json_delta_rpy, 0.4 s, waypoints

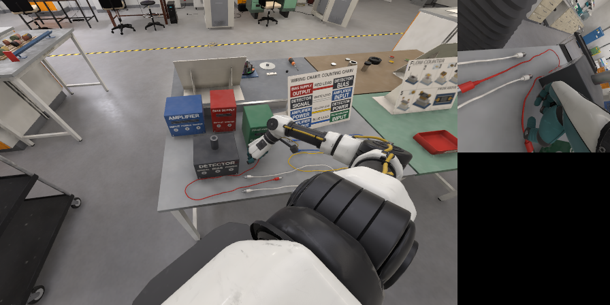R 331 -436 887, 18 -9 -98, 10 99 -8, 13, tips 17 27 107, 17 67 107, 6 43 74, -10 40 66, -21 39 60. Base. Head -38 52. Camera 50 -53 1536, 48 -38 -79, -62 -79 0

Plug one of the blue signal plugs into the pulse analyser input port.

{"arm": {"position": {"x": -5.4, "y": -6.6, "z": 4.8}, "rotation": {"roll": -7.2, "pitch": 7.2, "yaw": -16.2}, "thumb": {"thumb_x": -0.2, "thumb_y": 0.2, "thumb_z": -0.7}, "index": {"index_x": 0.1, "index_y": 0.2, "index_z": -0.1}, "middle": {"middle_x": 0.0, "middle_y": 0.0, "middle_z": 0.2}, "ring": {"ring_x": -0.1, "ring_y": 0.1, "ring_z": -0.3}, "little": {"little_x": 0.2, "little_y": 0.1, "little_z": -0.4}}, "base": {"forward": 0.1, "left": 0.1, "turn_left": 0.0}}
